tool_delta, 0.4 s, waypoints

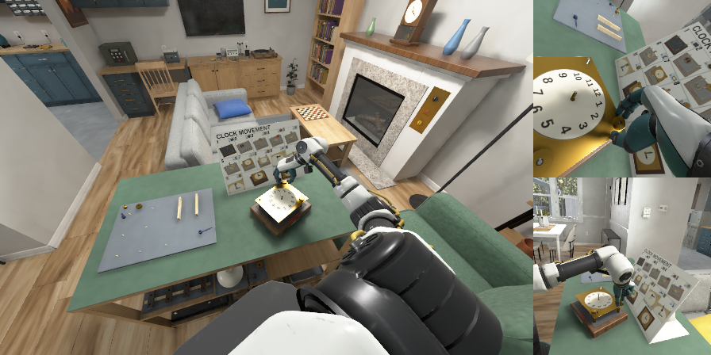R 81 599 556, 1 100 1, -98 1 21, 30, tips 15 25 124, 24 69 126, 6 69 125, -10 40 66, -22 40 59. Base. Head -35 46. Camera 698, 0 72 69, 100 0 0

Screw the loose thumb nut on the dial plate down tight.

R501501500499500413499t500500500i500500500m500500500r500500500l501499501 B500500500
